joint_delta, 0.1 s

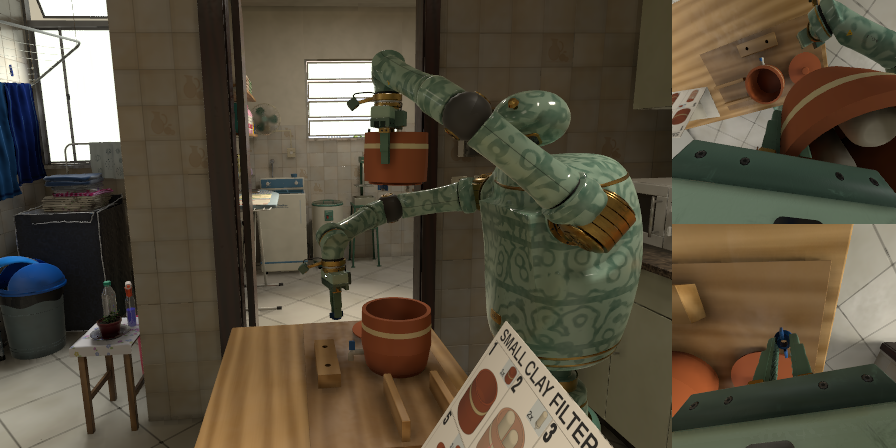R joints 87 33 -92 83 -124 95 8, 541 -174 62, -4 6 -100, 23 -97 -7, 17. L joints 139 -7 -84 55 -120 149 -20, 421 -57 491, 3 5 -100, -48 -88 -5, 10. Torso joints 301. Base. Camera 635 1065 540, -8 -98 -18, -100 8 -2

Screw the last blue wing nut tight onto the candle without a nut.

R489545542550606513389484 L496505513496505498504490 B500500500
